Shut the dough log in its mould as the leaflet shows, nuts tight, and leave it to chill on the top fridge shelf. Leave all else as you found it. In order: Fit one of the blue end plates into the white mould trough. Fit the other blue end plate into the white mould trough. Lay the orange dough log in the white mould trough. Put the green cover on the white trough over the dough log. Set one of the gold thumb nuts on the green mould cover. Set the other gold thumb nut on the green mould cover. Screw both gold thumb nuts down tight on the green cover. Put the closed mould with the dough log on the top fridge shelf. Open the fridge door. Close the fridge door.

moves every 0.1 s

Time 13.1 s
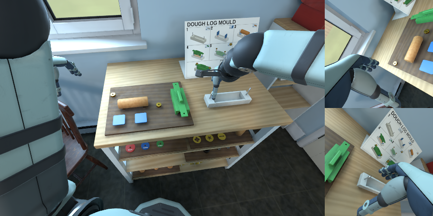C551 R549593347500600500524500597081t513490603i518589604m503590605r489590602e574519267 L424579336500600499476499403080t513510603i518411604m503411605r489410602e464509279 E514551

R500499499 L500499499
Lm500501500
Li498500500m500516499r500509501
Li497500500m500537488r500536496
Li496500500m501546468r502553473
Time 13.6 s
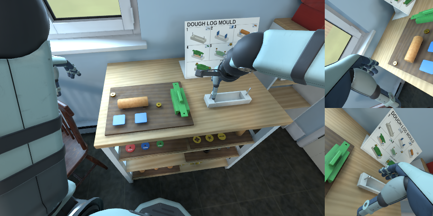C551 R549593347500600500524500597081t513490603i518589604m503590605r489590602e574519267 L424579336501600499476499403072t513510603i515411604m503440598r489436601e464509279 E514551

Li497500500m502534464r502543457
Lm501515474r502519463
hold
Lm500501494r500501494
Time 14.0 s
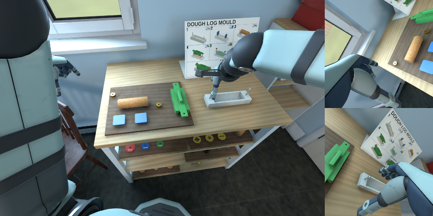C551 R549593347500600500524500597081t513490603i518589604m503590605r489590602e574519267 L424579336501600499476499403060t513511603i513411604m505464566r491467559e464509279 E514551

Lr500499496
hold
Ri501500500r500491501
Rm501500500r500464495
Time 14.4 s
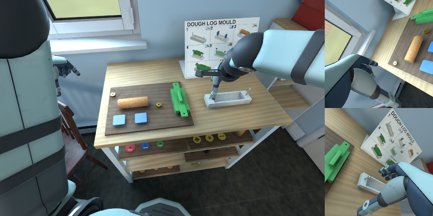C551 R549593347500600500524500597081t513490603i518589604m503590605r489588603e574519267 L424579336501600499476499403060t513511603i513411604m505464563r491466556e464509279 E514551

Ri502500500m502500500r502447472
Rr502458456
Rr502482465
Rr501497483
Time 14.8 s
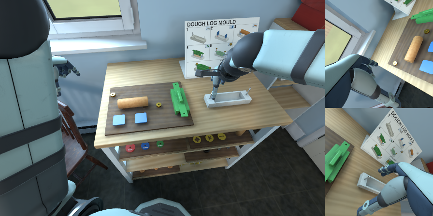C551 R549593347500600500524500597081t513490603i520589604m505590605r491534561e574519267 L424579336501600499476499403060t513511603i513411604m505464563r491466556e464509279 E514551

Rr500499494
Rr500500495
B501498501
B504492504
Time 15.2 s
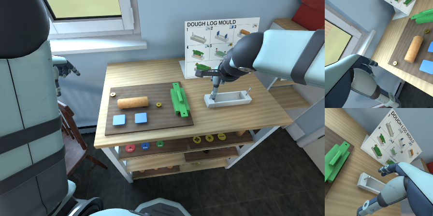C551 R549593347501600500524500597081t513489603i520589604m505590605r491533556e574520267 L425579336501600499476499403060t513511603i513411604m505464563r491466556e465509279 E514551

B507483509
R504501499 L504499499 B511474513
B514466517
B518459521
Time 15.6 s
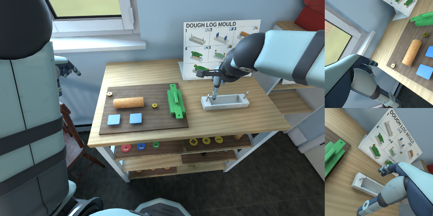C551 R550593347500600500524500597081t513489603i520589604m505590605r491534555e573520267 L425579336501600499476499403060t513511603i513411604m505464563r491466556e464509279 E514551

B521454524
B523449527
B525444530
B527439532
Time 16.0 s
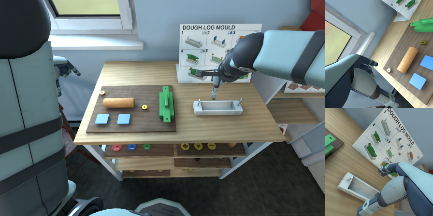C551 R549593347501600500524500597081t513489603i520589604m505590605r491534555e575520268 L425579336501600499476499403060t513511603i513411604m505464563r491466556e465509280 E514551

B529437532
B529436533
B529436534
B529437533
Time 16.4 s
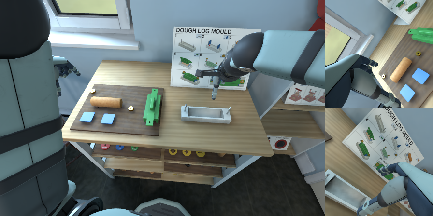C551 R549593348500600500524500597081t513489603i520589604m505590605r491534555e571520266 L424579336500600499476499403060t513511603i513411604m505464563r491466556e461509279 E514551

B528440532
R499499499 B526443530
B524446528
B521452525
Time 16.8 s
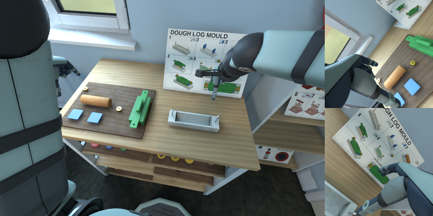C551 R549593347500600500524500597081t513489603i520589604m505590605r491534555e571519266 L424579336500600499476499403060t513511603i513411604m505464563r491466556e462509279 E514551

B518458522
B516464518
B513472515
B509480511
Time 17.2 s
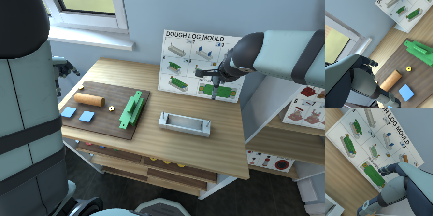C551 R549593347500600500524500597081t513489603i520589604m505590605r491534555e573519267 L424579336500600499476499403060t513511603i513411604m505464563r491466556e463509279 E514551

B504489506
hold
hold
hold
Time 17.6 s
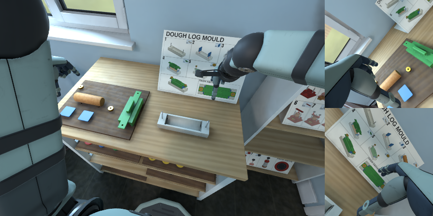C551 R549593347501600500524500597081t513489603i520589604m505590605r491534555e574519267 L424579336501600499476499403060t513511603i513411604m505464563r491466556e465509279 E514551

hold
hold
hold
hold
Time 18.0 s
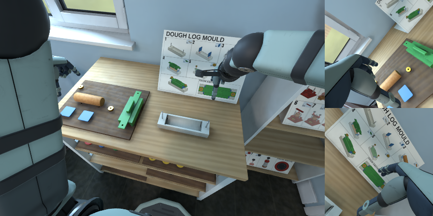C551 R549593347500600500524500597081t513489603i520589604m505590605r491534555e574520267 L424579336500600499476499403060t513511603i513411604m505464563r491466556e464509279 E514551

hold
hold
hold
E505498
E521492
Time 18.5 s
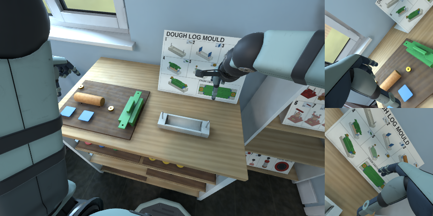C551 R549593347500600500525500597081t513489603i520589604m505590605r491534555e574520267 L425579337501600499476499403060t513511603i513411604m505464563r491466556e465509279 E514551

E539484
E545482
E533486
hold
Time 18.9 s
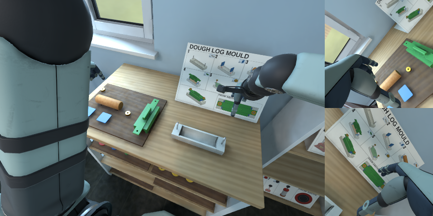C548 R566594338500600500538500592081t513489603i520589604m505590605r491534555e579521255 L441580345500600499462499407060t513511603i513411604m505464563r491466556e472510283 E522548

hold
hold
hold
hold
hold
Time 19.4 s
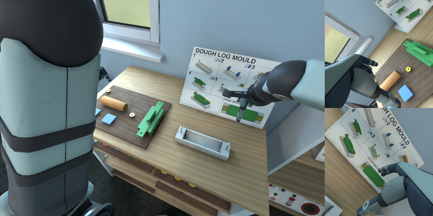C547 R570595335500600500542500591081t513489603i520589604m505590605r491534555e580521252 L445580347500600499459499409060t513511603i513411604m505464563r491466556e474510284 E524547

R502501494500496500500t500502501i500495501m500498500 L497510505501498501500
R503503489500492500500t500505501i500492501m500494500 L495521512502495501500
R505506484500488500500t500508501i500490501m500491500 L493530515502494502500
R507508480500485500500t500510501i500490500m500490500 L492534516503494504500
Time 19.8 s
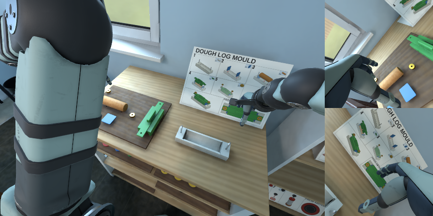C547 R571597331501600500529500596072t513496604i520579606m505582605r491534555e585521248 L443590353498600501465500406060t513511603i513411604m505464563r491466556e475513290 E524547

R507508477500483500500t500511500i500490500m500490500 L492538514503494506500
R507508476500483500500t500511500i500490500m500490500 L492540511503494508500
R507508477500483500500t500510500i500496500 L492539508504495509500e517526523
R506508477500483501500t500504500i500497500m500495500 L494536506504497510500
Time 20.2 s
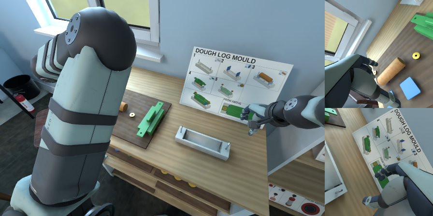C547 R574600322501600500507500600050t513508605i520569606m505572605r491534555e596523239 L439605358488599504472501404060t513511603i513411604m505464563r491466556e479522300 E524547

R506509477500483501500t499500500i500500499m500499500 L496534503503499512500
R507509477500483500500t500508499i500494499m500495499r500500499 L498530500503500513500
R507509477500483500500t500501500i500499500m500499500r500501500 L499525498504502513500
R506508477500484500500t500504500i500498501m500498500 L500521497504503513500e520519502
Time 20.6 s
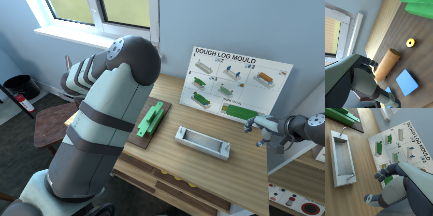C547 R576605312500600500479500598042t513512604i520566605m505568605r491534555e605528229 L437620358467594510471500404060t513511603i513411604m505464563r491466556e488533304 E524547

R506508477500483500500t500498500i500502500r500500501 L502516497504504513500e518512497
R506508477500483500500i500501500 L503511497504505512500e514507495
R506509478500483500500 L504507498504506511500e510504495
R505509479500484500500 L504505498504506510500e508502495
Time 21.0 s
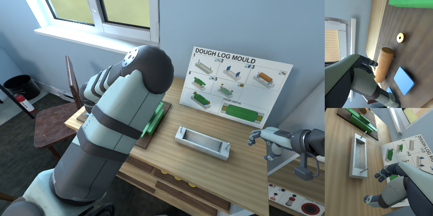C547 R579609303500600500455500589044t512511604i520567605m505567605r491534556e611534220 L438624358453586518464500407060t513511603i513411604m505464563r491466556e493536303 E524547

R504506483500487500500 L503502499504505508500e507501495
R503504487500490500500 L502501499503504506500
R501502493 L501500499
hold
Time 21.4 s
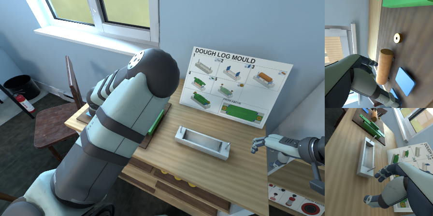C547 R580610298500600500444499583044t512511604i520567605m505567605r491534556e614537216 L439624358448582523459500409060t513511603i513411604m505464563r491466556e496537301 E524547

R499499499500500500500
hold
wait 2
L498499499
R499499499
